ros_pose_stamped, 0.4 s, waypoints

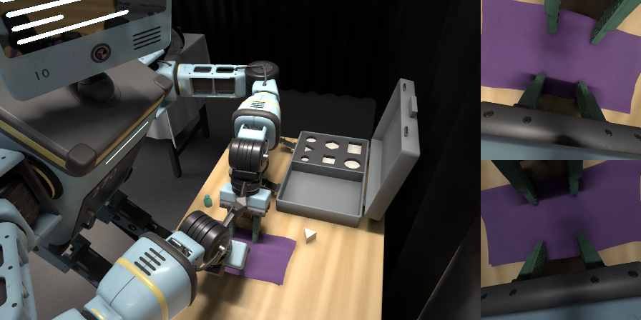R 454 -101 17, 0 40 -92, 100 0 0, 50. L 458 -19 16, 0 -29 -96, -100 1 0, 50. Base. Camera 661 -493 667, -30 72 -63, 94 33 -7
right_pose: {position: {x: 0.4542, y: -0.1012, z: 0.0172}, orientation: {x: -0.690, y: -0.694, z: -0.145, w: 0.143}}
right_gripper: {position: 0.0496}
left_pose: {position: {x: 0.4577, y: -0.0189, z: 0.0164}, orientation: {x: 0.695, y: -0.703, z: 0.103, w: 0.105}}
left_gripper: {position: 0.0501}
base: {forward: 0.0000, left: 0.0000, turn_left: 0.000}

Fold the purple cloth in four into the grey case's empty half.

right_pose: {position: {x: 0.4559, y: -0.1009, z: 0.0142}, orientation: {x: -0.690, y: -0.694, z: -0.145, w: 0.144}}
right_gripper: {position: 0.0425}
left_pose: {position: {x: 0.4600, y: -0.0195, z: 0.0143}, orientation: {x: 0.695, y: -0.704, z: 0.103, w: 0.105}}
left_gripper: {position: 0.0430}
base: {forward: 0.0000, left: 0.0001, turn_left: 0.000}
